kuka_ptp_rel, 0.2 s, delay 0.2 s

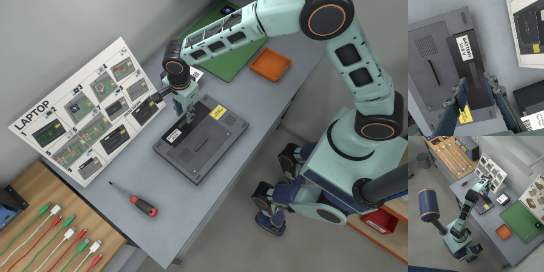R joints -18 38 11 89 -8 55 -57, 526 230 87, 0 -1 -100, 100 -4 0, 36. Torso joints 357. Base. Camera 179 574 884, 27 -36 -89, -79 -61 0

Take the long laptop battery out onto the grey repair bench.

PTP_REL {A1 -0.11, A2 0.36, A3 -0.04, A4 0.19, A5 -0.09, A6 -0.54, A7 0.16}
